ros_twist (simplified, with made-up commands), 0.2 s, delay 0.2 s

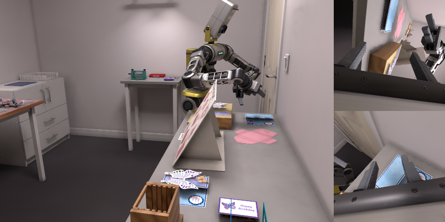R 466 -382 149, 37 74 -56, 89 -45 -1, 49. L 337 -224 87, 39 -85 -35, 10 -34 93, 91. Base. Camera 757 -1913 488, -48 83 -28, 87 49 -2

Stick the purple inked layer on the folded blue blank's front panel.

right_twist: {linear: {x: -0.141, y: -0.122, z: 0.033}, angular: {x: -0.11, y: 0.16, z: -0.61}}
right_gripper: {position: 0.054}
left_twist: {linear: {x: -0.048, y: 0.073, z: 0.004}, angular: {x: -0.02, y: -0.01, z: 0.00}}
left_gripper: {position: 0.110}
cmd_vel: {linear: {x: 0.000, y: 0.000}, angular: {z: 0.00}}
